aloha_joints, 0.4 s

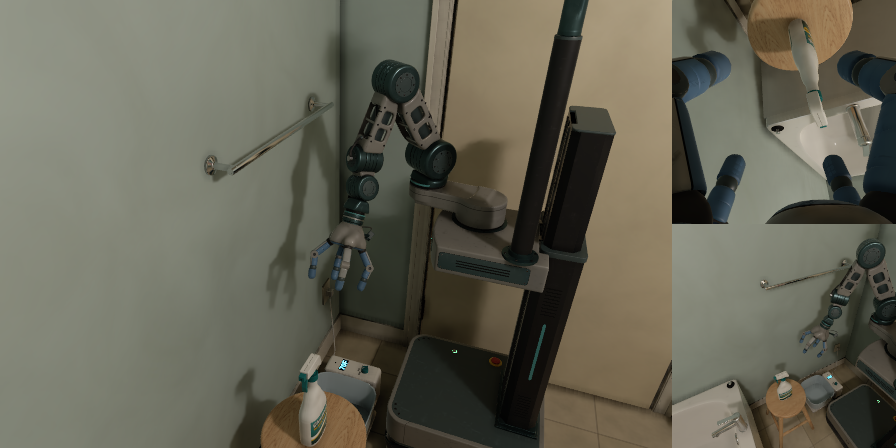R joints 9 -58 23 143 -15 -12 -64, 391 293 823, 9 49 -87, -41 81 42, 117, tips 0 -68 158, 68 0 157, 0 68 157, -68 0 158. Torso joints 580. Camera 5 1286 1589, 32 -81 -49, -93 -36 0
[0.161, -1.008, 0.410, 2.495, -0.265, -0.213, -1.119, 0.73, 0.000, -0.068, 0.158, 0.068, 0.000, 0.157, 0.000, 0.068, 0.157, -0.068, 0.000, 0.158, 0.580]

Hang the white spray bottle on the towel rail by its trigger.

[0.408, -1.202, 0.994, 2.190, -0.567, -0.602, -1.564, 0.73, 0.000, -0.069, 0.158, 0.068, 0.000, 0.157, 0.000, 0.068, 0.157, -0.068, 0.000, 0.158, 0.580]
